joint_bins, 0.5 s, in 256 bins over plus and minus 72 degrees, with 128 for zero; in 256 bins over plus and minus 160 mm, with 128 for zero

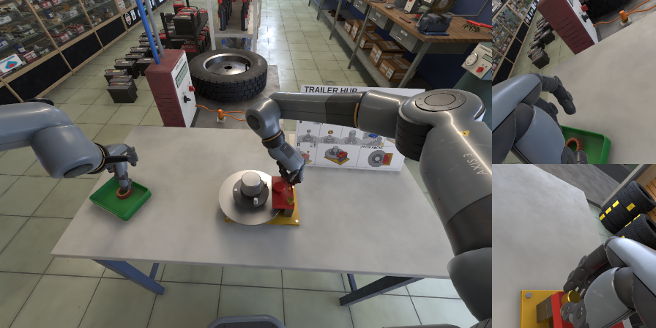R joints 84 39 -96 68 -84 105 -8, 524 -152 964, 0 1 -100, -63 -78 0, 10, tips 16 34 123, 25 61 124, 6 60 124, -14 43 57. L joints 110 101 -122 124 -119 50 -109, 490 304 1038, 1 0 -100, -97 -26 -1, 29, tips 18 -16 108, 27 -78 109, 6 -44 75, -13 -40 66. Torso joints 728. Head -2 49. Camera 128 -3 1480, 66 -2 -75, -4 -100 0

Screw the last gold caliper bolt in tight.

126 128 130 122 135 129 138 0 128 128 128 128 128 128 128 128 128 128 128 128 128 128 128 128 128 128 128 77 128 128 128 128 128 128 128 128 128 128 128 128 128 128 128
